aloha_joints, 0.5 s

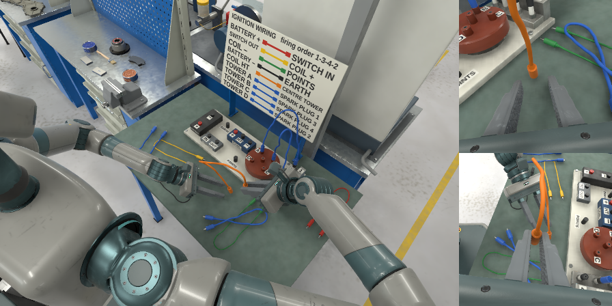R joints 103 80 -118 130 113 -40 -46, 442 -245 250, 13 69 -71, 98 -18 0, 14. L joints 44 28 -90 112 7 -39 44, 501 -107 30, 42 -71 -56, -86 -50 -2, 41. Torso joints 855. Base. Camera 31 -410 1005, 53 30 -80, 49 -87 1
[0.763, 0.481, -1.569, 1.954, 0.130, -0.685, 0.773, 0.32, 1.793, 1.391, -2.063, 2.277, 1.964, -0.697, -0.804, 0.11, 0.855, 0.000, 0.000, 0.000]

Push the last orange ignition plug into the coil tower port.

[0.779, 0.419, -1.563, 1.879, 0.141, -0.661, 0.772, 0.28, 1.793, 1.391, -2.063, 2.277, 1.964, -0.696, -0.804, 0.00, 0.855, 0.000, 0.000, 0.000]
